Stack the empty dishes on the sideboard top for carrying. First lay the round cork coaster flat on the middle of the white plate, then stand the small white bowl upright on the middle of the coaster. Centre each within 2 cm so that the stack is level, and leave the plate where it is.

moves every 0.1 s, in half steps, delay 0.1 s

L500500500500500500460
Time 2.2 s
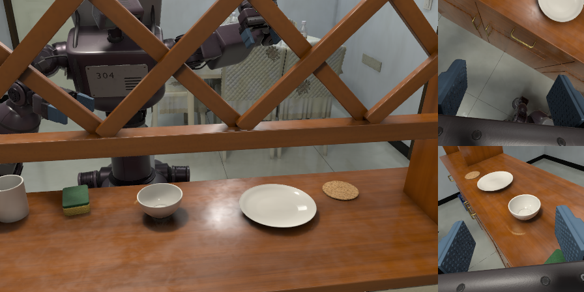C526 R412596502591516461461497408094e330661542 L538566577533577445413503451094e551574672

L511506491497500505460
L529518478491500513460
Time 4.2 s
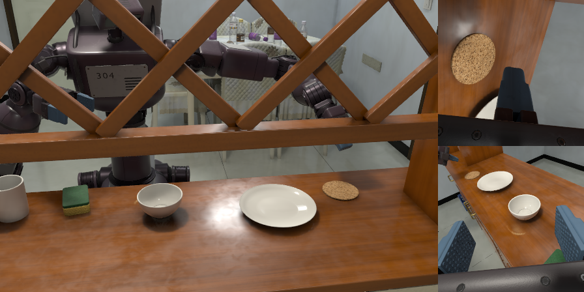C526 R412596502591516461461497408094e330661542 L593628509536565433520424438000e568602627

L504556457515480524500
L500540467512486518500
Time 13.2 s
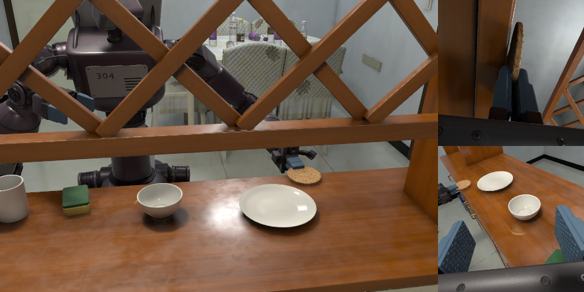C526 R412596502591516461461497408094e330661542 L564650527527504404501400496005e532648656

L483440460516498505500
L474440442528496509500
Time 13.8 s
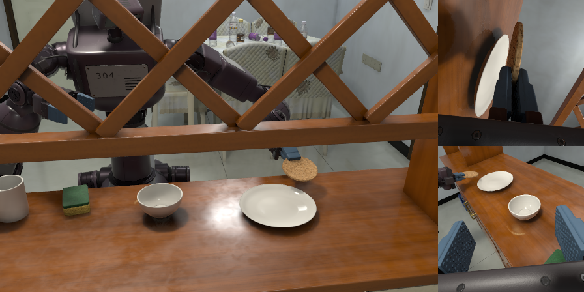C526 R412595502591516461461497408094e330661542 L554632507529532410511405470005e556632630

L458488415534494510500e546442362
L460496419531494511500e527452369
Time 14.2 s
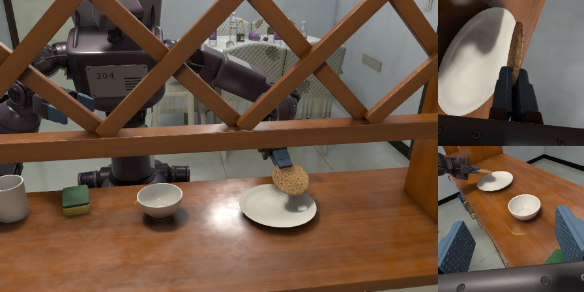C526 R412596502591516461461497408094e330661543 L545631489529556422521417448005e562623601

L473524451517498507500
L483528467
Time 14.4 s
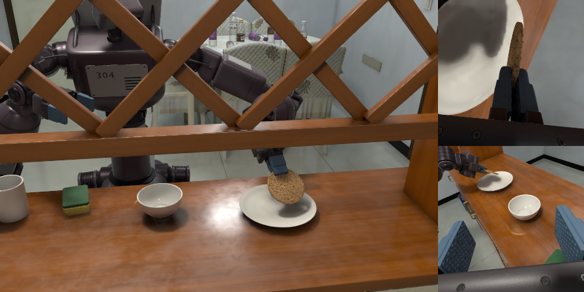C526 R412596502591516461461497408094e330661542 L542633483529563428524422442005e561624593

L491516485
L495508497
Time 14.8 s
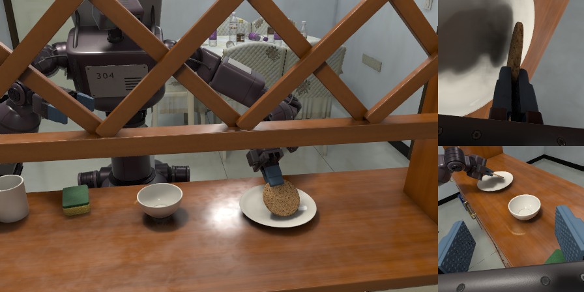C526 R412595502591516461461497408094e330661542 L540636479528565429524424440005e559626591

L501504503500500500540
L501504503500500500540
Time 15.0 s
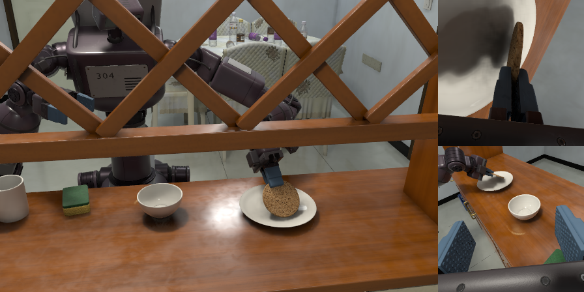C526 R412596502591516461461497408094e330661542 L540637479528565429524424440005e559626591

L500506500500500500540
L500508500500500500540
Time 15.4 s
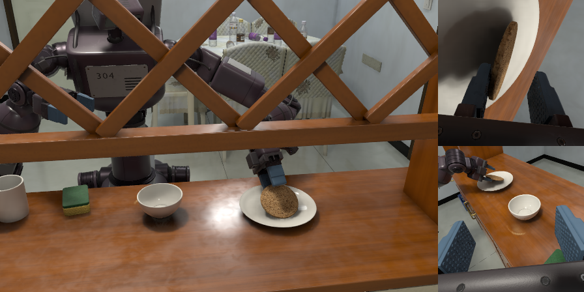C526 R412596502591516461461497408094e330661542 L540638480528565429525424440053e559627592

L494498513500500500534
L492496519
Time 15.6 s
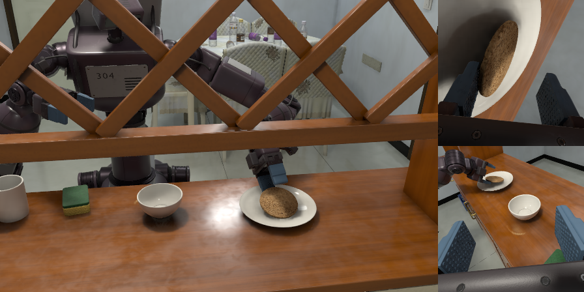C526 R412596502591516461461497408094e330661542 L539638481528565429524424440082e559626592

L492488523
L492472523
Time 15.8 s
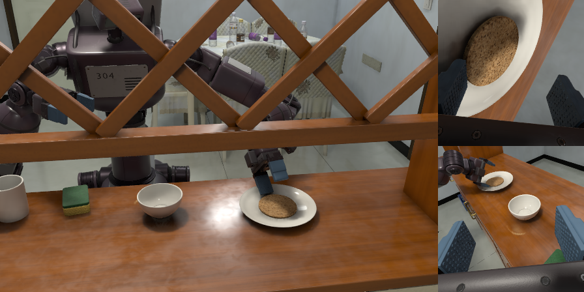C526 R412596502591516461461497408094e330661542 L539638483528565429524424440094e560626594

L491458521
L493448517
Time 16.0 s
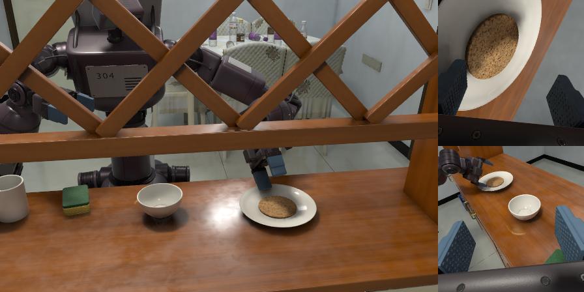C526 R412596502591516461461497408094e330661542 L538634486528565429524424440094e561623595

L496454509
L498476503
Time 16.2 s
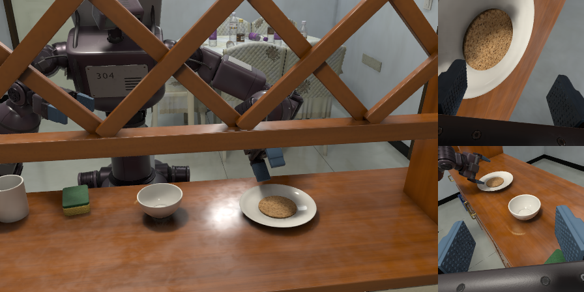C526 R412595502591516461461497408094e330661542 L537628487528565429524424440094e562620595

hold
hold
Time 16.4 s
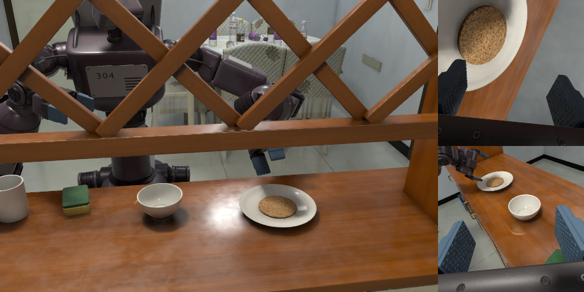C526 R412596502591516461461497408094e330661542 L537626488528565429524424440094e563620595

hold
L473498497504512491460
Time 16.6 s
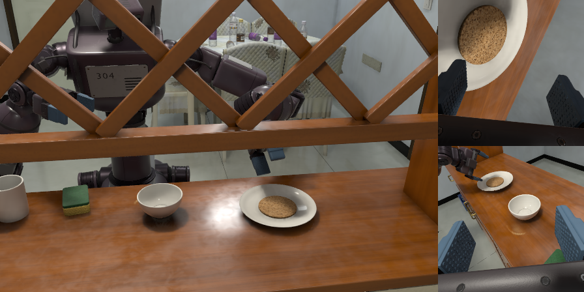C526 R412596502591516461461497408094e330661542 L537626488528565429524424440094e563620595

L446498495509522479460
L428496493512530472460
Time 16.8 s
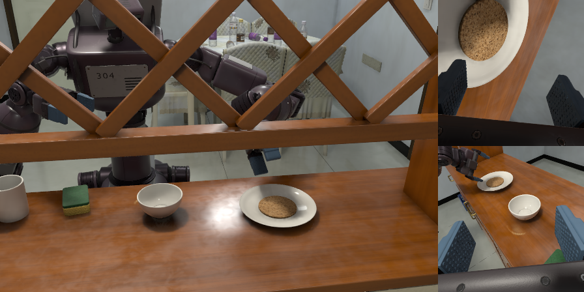C526 R412596502591516461461497408094e330661542 L531626487527565429514424436094e562619591

L419496492513538466500
L417496491515542462464
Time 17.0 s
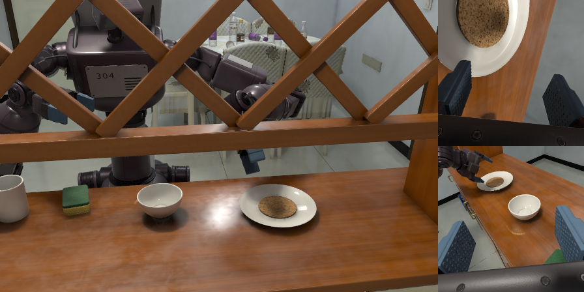C526 R413596502591516461461497408094e330661542 L522626486526565428495427432070e562616586

L418496494515542462500
L420496495515542462500
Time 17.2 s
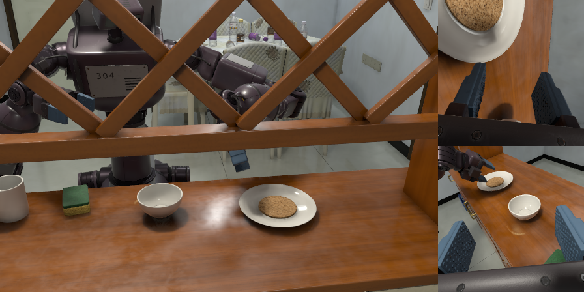C526 R412596502591516461461497408094e330661542 L513625485524565428473433430048e561614580

L421498493515542462500
L421498493515542462500
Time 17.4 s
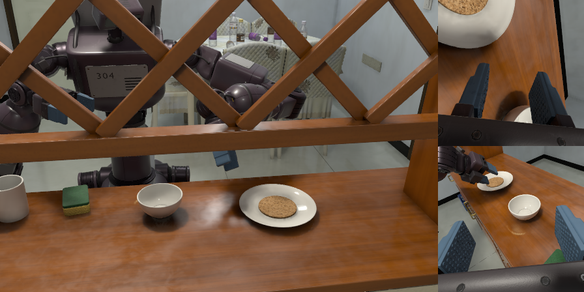C526 R412596502591516461461497408094e330661542 L504625485523566428453443433048e559613573

L420498495515542462500
L417500495514542461500
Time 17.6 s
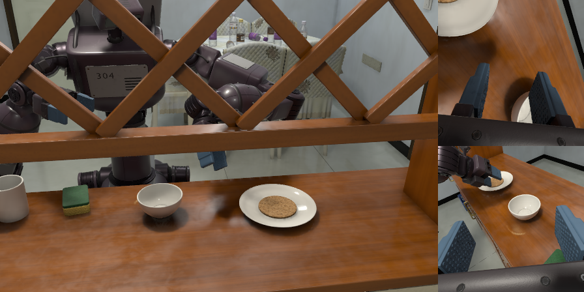C526 R412596502591516461461497408094e330661542 L496625484521567429435455439048e556612566

L415502494513542463500
L421504496512536467500
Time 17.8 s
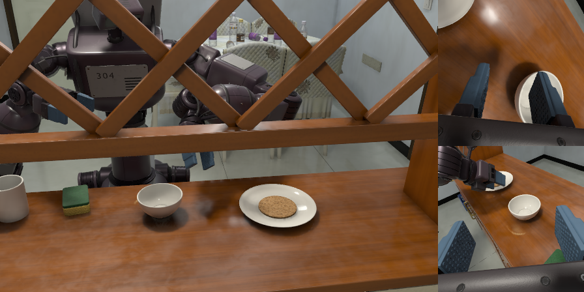C526 R412596502591516461461497408094e330661542 L486625484520567429420468448048e552611558

L430506497510530473500
L443508499509524479500
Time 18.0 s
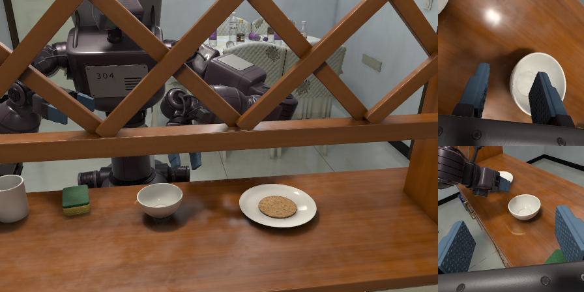C526 R412596502591516461461497408094e330661542 L478626483519568429412480457048e547611552

L458508498507518486500
L477504499
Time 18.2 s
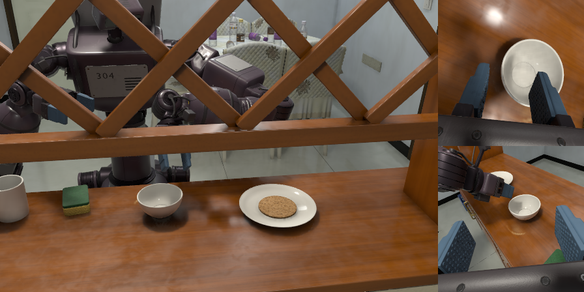C526 R412596502591516461461497408094e330661542 L473626483518569430408486463048e544611548

hold
L500500500500500500500
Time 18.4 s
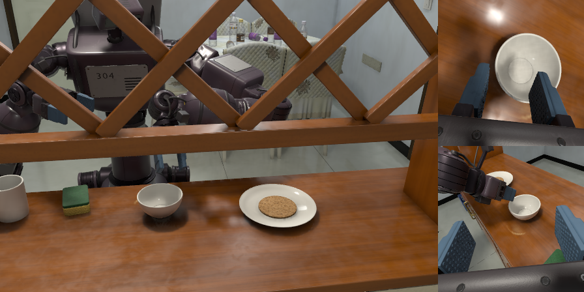C526 R412596502591516461461497408094e330661542 L472627483518569430408487464048e544611548

hold
L502502497
R500500500 L510516488
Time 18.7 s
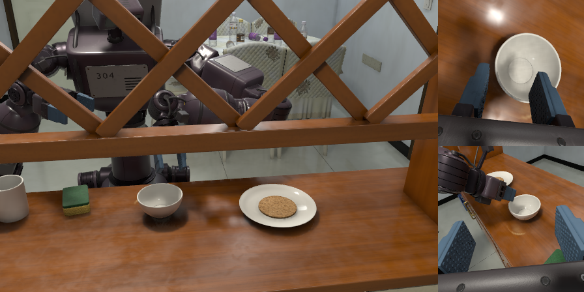C526 R412596502591516461461497408094e330661542 L472627483518569430408487464048e544611548

L519532474
L522544467
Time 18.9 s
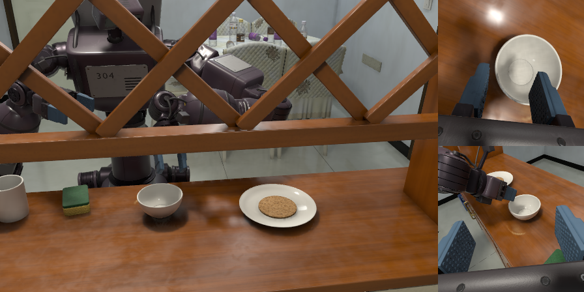C526 R412596502591516461461497408094e330661542 L474629481518569430408487464048e544612549

L521550468
L517550475
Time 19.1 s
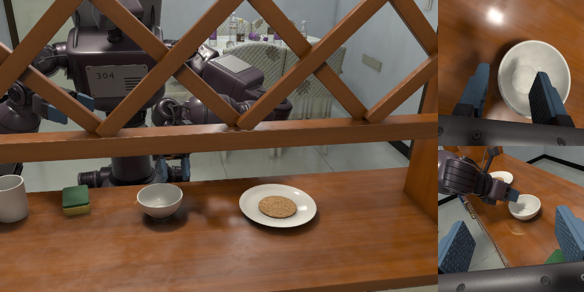C526 R412596502591516461461497408094e330661542 L476634477518569430408487464048e545614550

L513542480500500500490
L506530487
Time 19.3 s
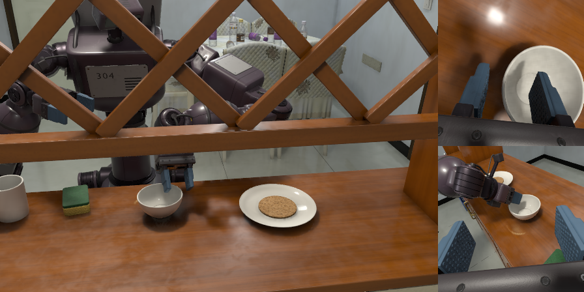C526 R412596502591516461461497408094e330661542 L478639475518569430408487464048e545616551

L503518492500500500460
L502508497500500500460
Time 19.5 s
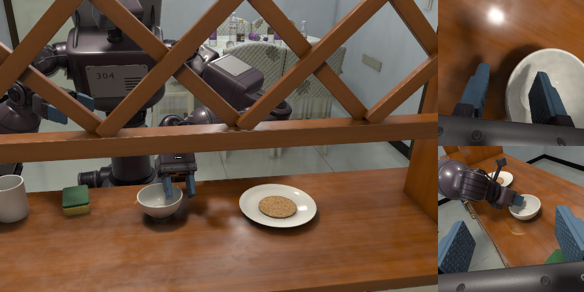C526 R412596502591516461461497408094e330661542 L479642473518569430408487464035e544616551

L501502498499500502473
L500500500
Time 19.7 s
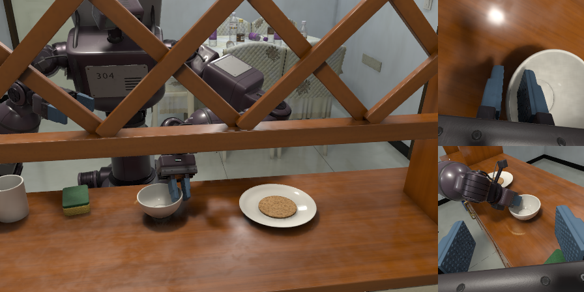C526 R412595502591516461461497408094e330661542 L479643473518569430408487464014e544617551

L500500500500500500500
hold
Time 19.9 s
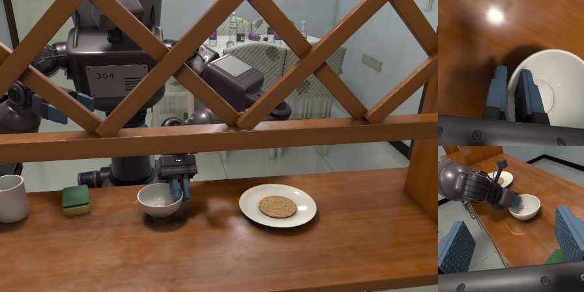C526 R412596502591516461461497408094e330661542 L479643473518569430408487464014e544617551

hold
L512484503500498500500
L528468504500494500500
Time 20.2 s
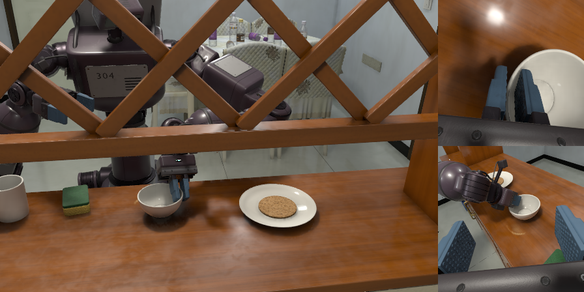C526 R412596502591516461461497408094e330661542 L479643473518569430408487464014e545616552

L552460508499484502500
L575464514499476502500
